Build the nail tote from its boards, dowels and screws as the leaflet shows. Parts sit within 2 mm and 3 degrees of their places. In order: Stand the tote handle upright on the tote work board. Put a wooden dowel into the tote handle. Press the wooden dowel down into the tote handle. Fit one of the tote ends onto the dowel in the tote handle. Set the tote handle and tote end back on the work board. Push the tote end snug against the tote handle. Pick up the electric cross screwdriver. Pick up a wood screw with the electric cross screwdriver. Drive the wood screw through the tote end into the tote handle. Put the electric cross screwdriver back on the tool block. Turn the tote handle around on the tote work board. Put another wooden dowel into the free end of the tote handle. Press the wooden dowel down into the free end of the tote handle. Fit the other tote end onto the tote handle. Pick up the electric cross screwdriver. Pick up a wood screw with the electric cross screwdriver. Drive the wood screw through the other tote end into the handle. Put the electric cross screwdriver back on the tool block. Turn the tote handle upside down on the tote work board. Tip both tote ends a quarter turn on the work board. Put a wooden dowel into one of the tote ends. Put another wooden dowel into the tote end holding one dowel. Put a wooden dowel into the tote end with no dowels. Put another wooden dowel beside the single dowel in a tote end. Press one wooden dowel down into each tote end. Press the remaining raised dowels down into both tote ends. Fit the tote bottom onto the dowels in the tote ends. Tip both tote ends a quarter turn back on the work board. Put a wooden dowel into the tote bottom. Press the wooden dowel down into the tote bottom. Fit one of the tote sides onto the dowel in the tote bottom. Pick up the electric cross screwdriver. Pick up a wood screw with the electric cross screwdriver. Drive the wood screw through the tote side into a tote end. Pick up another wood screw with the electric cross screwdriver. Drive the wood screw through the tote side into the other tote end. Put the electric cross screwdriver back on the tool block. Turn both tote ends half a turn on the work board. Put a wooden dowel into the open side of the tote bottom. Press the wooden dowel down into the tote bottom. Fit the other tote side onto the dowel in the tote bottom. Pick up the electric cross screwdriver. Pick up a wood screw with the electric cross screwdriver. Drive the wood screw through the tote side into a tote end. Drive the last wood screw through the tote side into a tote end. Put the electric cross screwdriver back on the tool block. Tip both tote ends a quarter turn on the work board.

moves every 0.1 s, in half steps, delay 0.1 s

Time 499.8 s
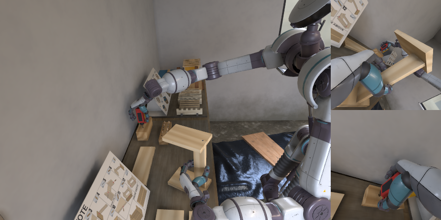C529 R444678550499600501408499538081t521507653i530608654m506610654e570624597 L525678432554501584584500446048t522476653i530407655m506407655e627696390

R502464504 L500484500
R500436503 L502470501499500502500
R502414501 L502460504497500503500
R504398501498500499500e491454511 L504456511492496507500
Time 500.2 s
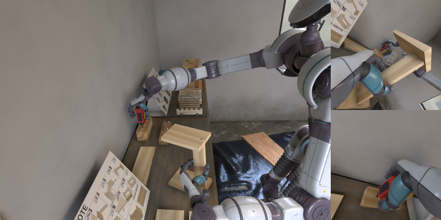C529 R444672551499600501408499538080t521507653i530608654m506608654e570622598 L524676432554501584584500446048t523476653i529407655m505407654e627696389

R513400500497500497500e494452513 L506460518486494512500
R533416501492500491500e504462521 L509468528479492517500
R558436501487500484500e515476530 L508474535474490520500
R584458504479502478500e526490541 L509482540469490519500
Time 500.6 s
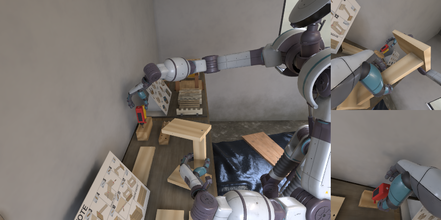C529 R446652550501600499408501538081t521507653i530608654m506608654e569614601 L525669435551513585586499449048t523476653i529407655m505408654e627695387

R601472502474502472500e536500547 L510484542468490521500
R611478502471502469500e541506548 L510486542468488521500
R612484501469502468500e545510546 L510490542467488519500t501459487m501515496
R610500501469502468500e547516543 L507494542468488518500
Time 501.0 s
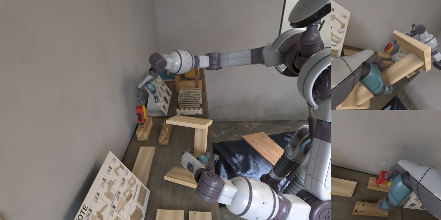C529 R466645550517597483410522538081t521507653i530608654m506608654e576613610 L526667443542538583589499455048t523476653i529407655m505407654e630694384

R604518499469502468500 L507496542468490518500
R595548500471500466500 L507504542468490518500
R590570500471502466500 L509506543466490516500
R586584502471502469500 L506508543466488516500
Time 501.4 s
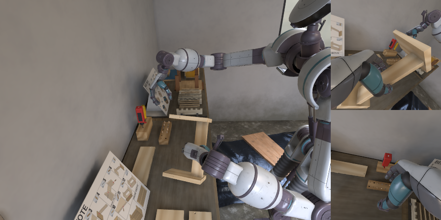C529 R487648548535587464417546532081t521507653i530608654m506608654e586618619 L527668451531561573592499462048t522476653i529407655m505407655e631693381

R584588501471502469500 L506510543466488516500
R584590501471502469500 L509514543465488515500
R584590501469502468500e558546521 L509518543466490514500
R580588500470502471500 L506520543464490512500
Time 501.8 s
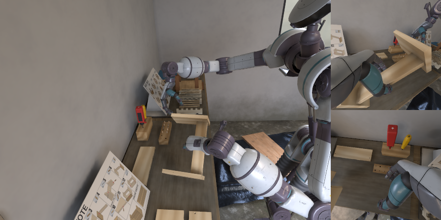C529 R504664548550569448429568522081t521507653i530608654m506608654e597628623 L528672459519580557595499470048t521476653i529407655m505407655e629692380

R572582499473502473500 L505524545464490512500e479506526
R557564500481502479500 L505524548464488512500e475506531
R538540500487500487500 L506524546464490512500e471506533
R520520501493500492500 L506526546463490511500e464504535
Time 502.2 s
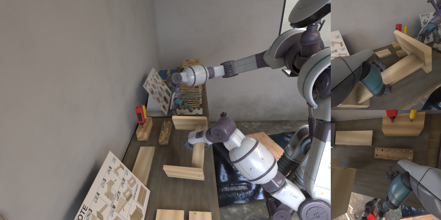C529 R519678547560549437443582509081t521507653i530608654m506608654e607636626 L529678467510592537597499477048t521476653i529407655m505407655e625693384

R507508501 L505528545464490510500e462504541
L505534545464488510500e466504542
L505542542467490506500e473504540
L504538534475494506500e482504532
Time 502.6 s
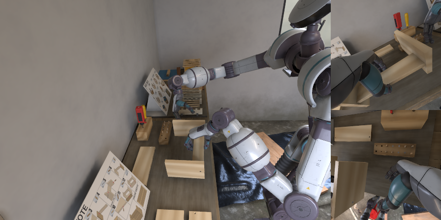C529 R521681547562545436446584506081t521507653i530608654m506608654e609637626 L529685475502599512599500485048t521476653i529407655m506407655e618694392

L502524522483496505500e489502520
L502514510492498504500
hold
hold
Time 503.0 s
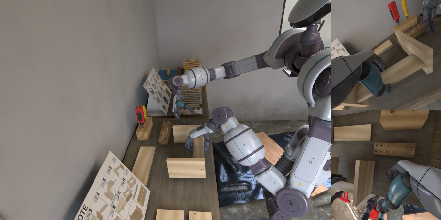C529 R522681547562545436446584507081t521507653i530608654m506608654e609637626 L530692480500600499599499488048t520476653i529407655m506406655e615695397

hold
L500496500500500503500
hold
hold
L502500501500500503500
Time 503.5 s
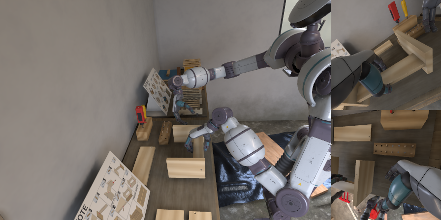C529 R522681547562545436446584507081t521507653i530608654m506608654e609637626 L530692480500600499599500488048t520475653i529407655m506406655e615695397

L502506501499500504500
L504516501
L504520501498500506500
L504518501
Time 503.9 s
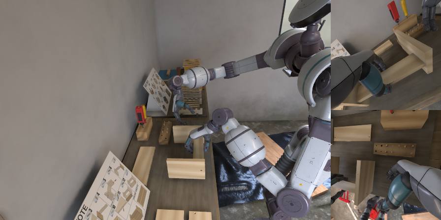C529 R522681547562545436446584507081t521507653i530608654m506608654e609637626 L530694480499600498599501488048t520475653i529407655m506406655e616695396

L502510501
Lt505460487i500528492m500517494
hold
hold
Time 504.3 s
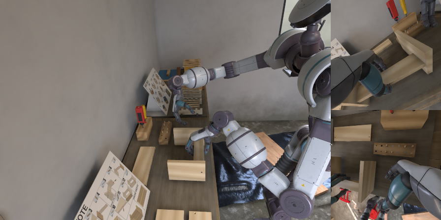C529 R522681547562545436446584507081t521507653i530608654m506608654e609637626 L530697480498600497599502488048t520476653i530407655m506406655e618695396

hold
L502496501500500503500
L500494500
hold
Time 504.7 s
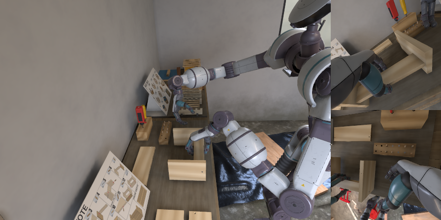C529 R522681547562545436446584507081t521507653i530608654m506608654e609637626 L530697480498600497599502488048t521476653i530407655m505407655e618695396

hold
L502496501500500503500
hold
hold
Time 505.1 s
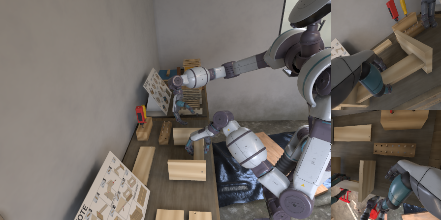C529 R522681547562545436446584507081t521507653i530608654m506608654e609637626 L530697480497600497599502488048t521476653i530407655m505407655e618695396

L501494498
hold
L500496500
L500502500
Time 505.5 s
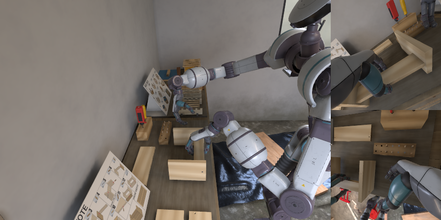C529 R522681547562545436446584507081t521507653i530608654m506608654e609637626 L530697480497600497599503488048t521476653i530407655m505407655e619695395

L500506500
L501508498
L500506500
L500506500
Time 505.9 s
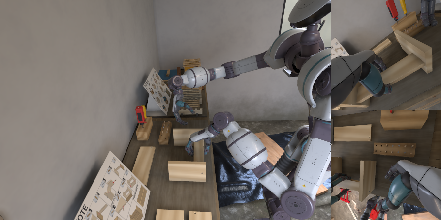C529 R522681547562545436446584507081t521507653i530608654m506608654e609637626 L530699480497600497599503488048t521476653i530407655m505407655e619696395

L500496500
hold
hold
hold
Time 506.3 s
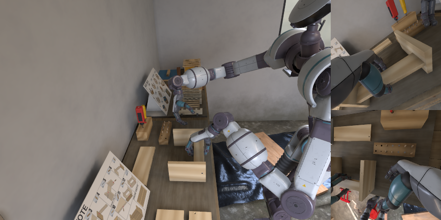C529 R522681547562545436446584507081t521507653i530608654m506608654e609637626 L530699480497600497599502488048t521476653i530408655m505407655e619696395

hold
hold
L502500501500500500500t503463490i500525494m501514496
Lt501483497i500512498m500507498
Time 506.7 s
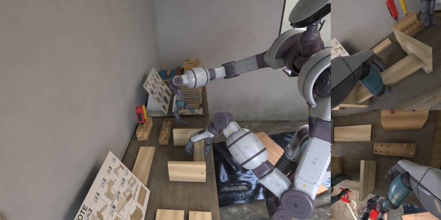C529 R522681547562545436446584507081t521507653i530608654m506608654e609637626 L530699480497600497599502488048t521476653i530407655m505407655e619696395

Lt500501500i499500500m499500500
Li500499500m500499500
hold
Lt501500500i501500500m501500500
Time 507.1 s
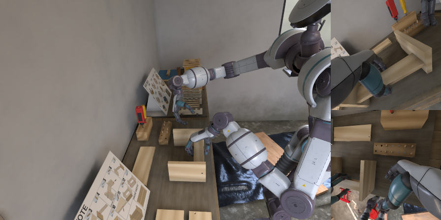C529 R522681547562545436446584507081t521507653i530608654m506608654e609637626 L530699480498600497599502488052t521478653i529405655m505405655e619696395

Lt500501500i500499500m500499500
Lt500506500i500495500m500495500
Lt500510500i500491499m500491499
Lt500511500i500489499m500489499
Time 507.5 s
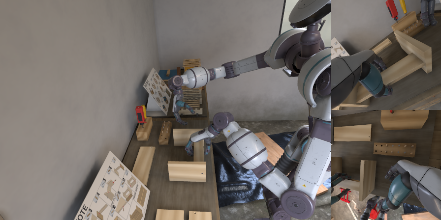C529 R522681547562545436446584507081t521507653i530608654m506608654e609637626 L530699480497600497599502488058t521481653i530402655m505402655e620696395

Lt500510500i500490499m500490499
Li500494500
Li500498500m500498500
hold
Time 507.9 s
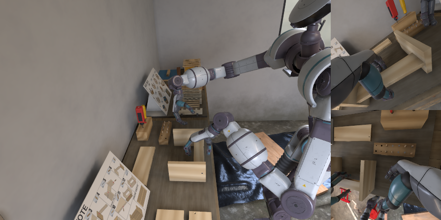C529 R522681547562545436446584507081t521507653i530608654m506608654e609637626 L530699480497600497599502488081t521492653i530391654m505391654e620696395

hold
R500506497 L500490500
R500516490 L500478500
R499534479 L500454500
R498550470500502500500 L500434500
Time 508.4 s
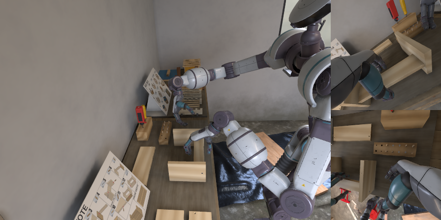C529 R522683546562545436446584507081t521507653i530608654m506608654e609638626 L530696480497600497599502488081t521493653i530391654m505391654e619696396

R496560466 L498418499
R496562463 L500412497
R498552470 L495406491498504493500e425478527
R498538478 L490404484498510486500
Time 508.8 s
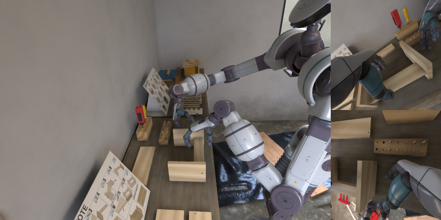C529 R521695539562545435446584507081t521507653i530608654m506608654e607643622 L530680480497600498599503488081t521493653i530391654m505391654e611694400

R499518489500502503500 L483420473499512479500
R499508494 L481446469499514476500e409442463
L481464467499512476500e402418411
L476470453497512475500e410406395
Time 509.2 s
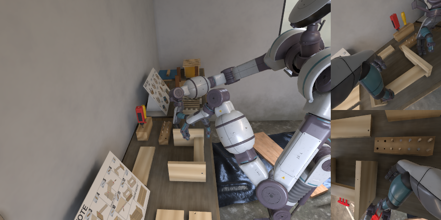C529 R521698537561546435445583507080t521507653i530608654m506607654e607646620 L528666475510599496597489479081t521493653i530391654m505391654e595687402

Rm500502500 L466480434501512467500e437418409
L454488414501510460500e455422412
L447496401502504456500e466424414
L444500394504498454500e474422415
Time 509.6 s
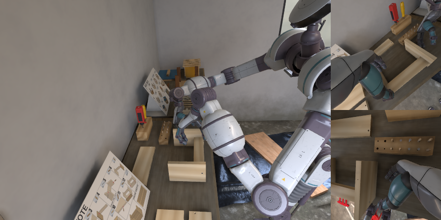C529 R521698537561546435445583507080t521507653i530608654m506607654e607646620 L522662462532595494591468472081t521493653i530391654m505391654e580670382

Rm500503500 L444502394505492455500e477412410
L447506396507486457500e483408409
L452518403507480459500e494416418
L460536416507476462500e503432433
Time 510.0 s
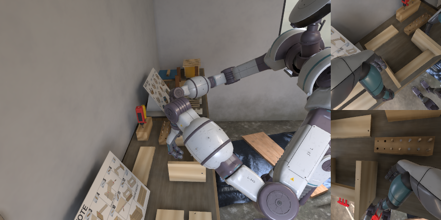C529 R521698537561546435445583508080t521507653i530608654m506608654e607646620 L513662441559580500578442476081t521493653i530391654m505391654e575653365

Rm499503500 L469562437509472466500e511448442
R500502500 L478586457512468469500e518464453
L487604469514466473500e528496469
L490610474514464476500
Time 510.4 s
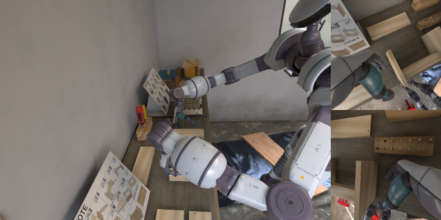C529 R521698537560546435445583508080t521507653i530608654m506608654e607646620 L508674430575563518566426485081t521493653i530391654m505391654e576642353

Rm499504501 L493612479513464480500
L494602482514466483500
L496576486510474488500
L498552490506482492500
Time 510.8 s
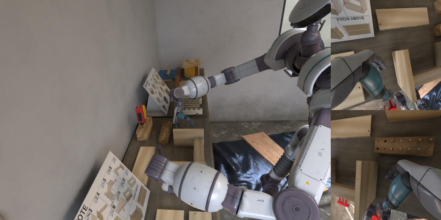C529 R521698537560546435445583508080t521507653i530608654m506608655e607646620 L506695427577549542557418492081t521493653i530391654m505391654e583648352

L498524496
hold
hold
R500500500m500503499 L502500501
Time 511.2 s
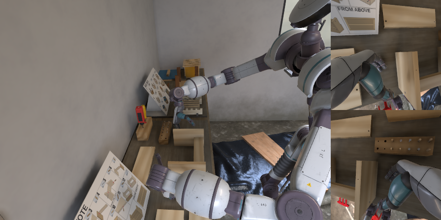C529 R521698537560546435445583507081t521507653i530608654m506609655e607646620 L506699426575547547556417493080t521493653i530391654m506393654e585651353

R500488500 L502488501
R500474500 L502474501
R499462502m500501500 L500462500
R499462502m500498500 L500462500
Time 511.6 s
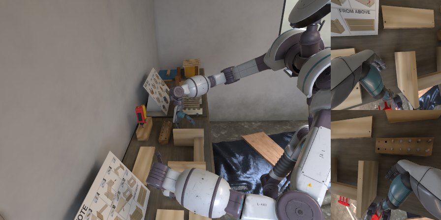C529 R521695537561546435445583507082t521507653i530608654m506611654e607645621 L506696426575547547556417493081t521493653i530391654m505391654e585650352

R500476500m500497500 L502478501
hold
hold
hold
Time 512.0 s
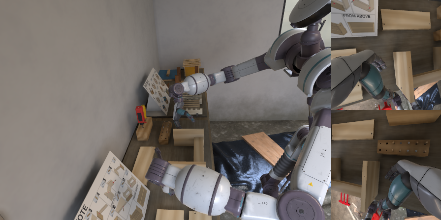C529 R521691537561546435445583507081t521507653i530608654m506609654e607643621 L506692426575547547556417493081t521493653i530391654m505391654e585649351

hold
Li499499501m500501500
Lt500505501i498494501m500514497
L500500500t500512501i495487501m501540477
Lt500518499i493486499m502549455
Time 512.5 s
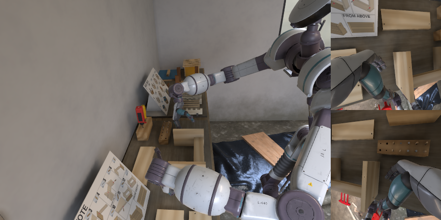C529 R521691537561546435445583507081t521507653i530608654m506609654e607643621 L506692426575547547556417493081t521494653i529389655m505394654e585649351

Lt501516498i494486497m503538449
Lm502516466
hold
Lt500501500m500501493
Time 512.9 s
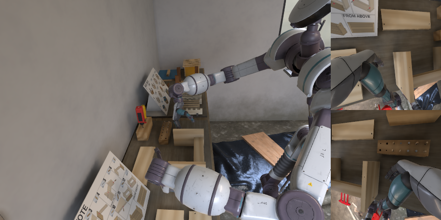C529 R521691537561546435445583507081t521507653i530608654m506609654e607643621 L506692426575547547556417493084t522513652i522372653m508445601e585649351

Lm500500494
hold
hold
Rt500498501i499503501m500495499
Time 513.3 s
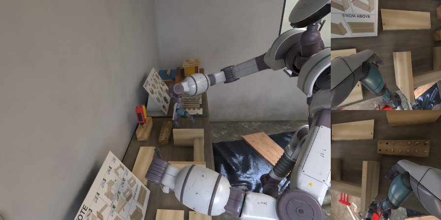C529 R521691537561546435445583507081t521507653i530608654m506609654e607643621 L506692426575547547556417493085t522514652i522370652m508446593e585649351

Rt500492501i497510501m500478490
Rt500485500i494516500m502453467
Rt500482499i493516498m503453448
Rt500487498i495511497m504471456
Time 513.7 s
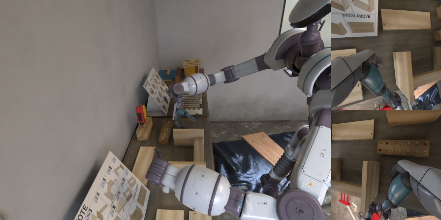C529 R521691537561546435445583507080t521496654i526622655m504572634e607643621 L506692426575547547556417493085t522514652i522370652m508446593e585649351

Rm502493474
Ri499502499m500497491
Rt500499500m500499493
hold
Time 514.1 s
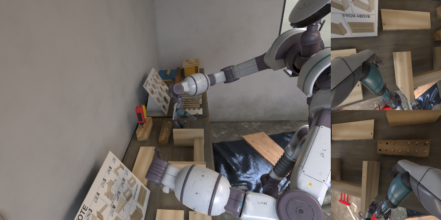C529 R521691537561546435445583507085t521487652i522629653m509555597e607643621 L506692426575547547556417493085t522514652i522370652m508446593e585649351

Rm500500497
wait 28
Rt500501500i499495501 Lt500497501i500505502
R498500499t500504501i499489502 L500502503t500494501i500512502
R498502496t500507501i500486502 L502502504501500498500t500491501i500515502
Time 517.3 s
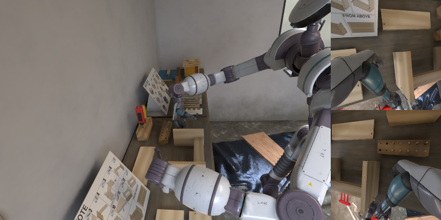C529 R521691537561546435445583507085t521486652i522629653m509554593e607643621 L506692426575547547556417493085t522514652i522371653m508446593e585649351

R498502496t500509501i500487501 L501502506t500490500i500514500
R498502496500498500500t500511500i500488500 L501502506t500490500i500510500
R497502495t500511500i500489500 L501502506500498500500t499489500i499510500
R497502495t500511500i500489500 L502502507t500489500i500510500
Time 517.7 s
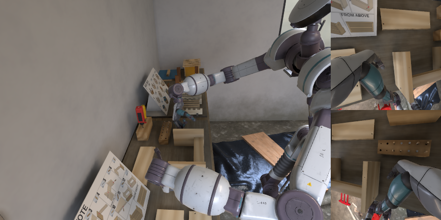C529 R520691536561546435445583507066t521497653i521612655m509554593e606644621 L506692427576546547555417493064t522501653i522389654m508446593e584649352

R498502493t500511500i500495500 L502502504t500489500i500510500
R497502495t500511500i500495500 L501502506t500489500i500504500
R497502495t500511500i500496500 L501502506t500499500
R497502495500498500500t500508500i501489499m500500498 L501502506t500490500i501511499m500500498
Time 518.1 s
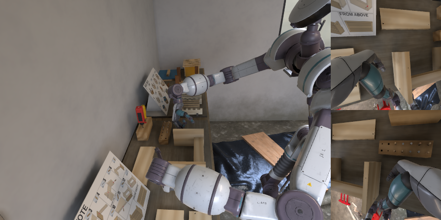C529 R520692535561546435445583507048t521510653i521602655m509554593e605644620 L506692428575546548555417493045t522488653i522400655m508446593e585650352

R497502495t500499500i500499500m499500500 L502502504501498498500t499500500i500501500m501500500
R497502495t500501500i500501500m500500501 L502504504t500496500i500501500m500500501
R498504496t500501500m500500501 L501504506t500499500i499496500m500500501
R499506494 L499506507
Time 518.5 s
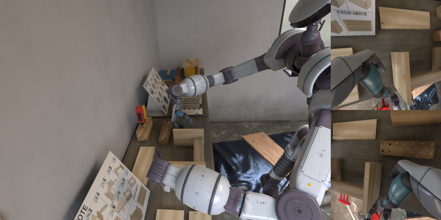C529 R519692534562546436445583506041t522515653i521598654m508554593e604645619 L507693429575545548554416493039t521484653i522403655m509446593e585650353

R499512492 L501510508i500499500
R498516490 L502516510
R499518489 L501518511
R499518489 L500520513
